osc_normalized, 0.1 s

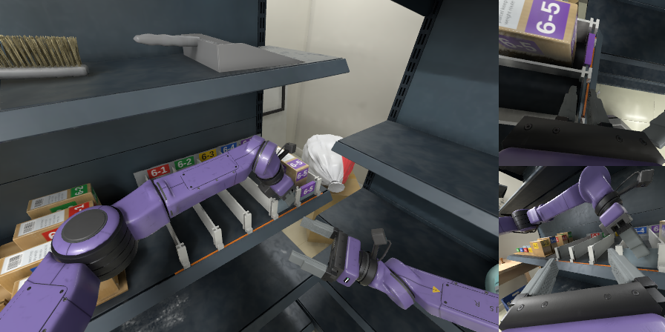R 473 -119 967, 40 90 15, 91 -41 0, 94. L 636 -109 947, 28 -42 -87, -83 -56 0, 22. Base. Head 0 34. Camera 139 0 1399, 82 0 -57, 0 -100 0

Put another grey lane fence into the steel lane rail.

[0.000, 0.000, 0.000, 0.000, 0.000, 0.000, -1.00, 0.002, 0.004, 0.063, 0.000, 0.000, 0.000, 0.53, 0.000, 0.000, 0.000, 0.000, 0.000]
